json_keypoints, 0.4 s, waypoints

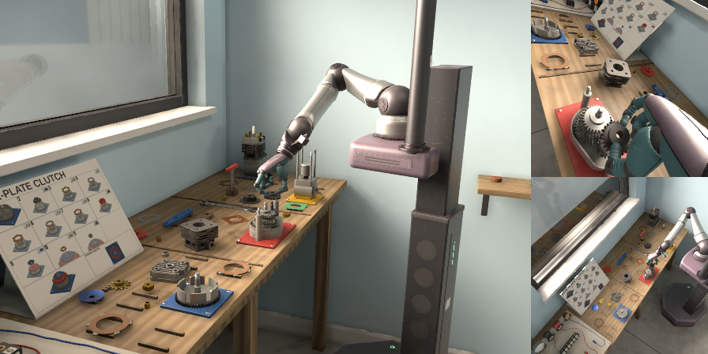R 351 269 119, -19 15 -97, 62 79 0, 17, tips 18 25 107, 18 68 108, 7 45 63, -10 43 56, -22 42 51. Base. Camera -559 1616 618, 55 -79 -26, -82 -57 1
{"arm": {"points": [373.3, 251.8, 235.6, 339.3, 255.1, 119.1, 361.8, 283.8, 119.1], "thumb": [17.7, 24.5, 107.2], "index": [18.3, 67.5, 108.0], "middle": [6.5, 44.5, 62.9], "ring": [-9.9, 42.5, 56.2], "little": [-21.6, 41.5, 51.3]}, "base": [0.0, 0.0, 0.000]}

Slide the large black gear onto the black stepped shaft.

{"arm": {"points": [372.4, 253.1, 229.3, 343.1, 262.4, 112.8, 356.4, 279.3, 112.8], "thumb": [20.3, 46.8, 96.1], "index": [21.3, 46.5, 95.6], "middle": [6.6, 44.6, 62.9], "ring": [-10.0, 42.7, 55.9], "little": [-21.3, 41.5, 51.4]}, "base": [0.2, 0.0, 0.000]}
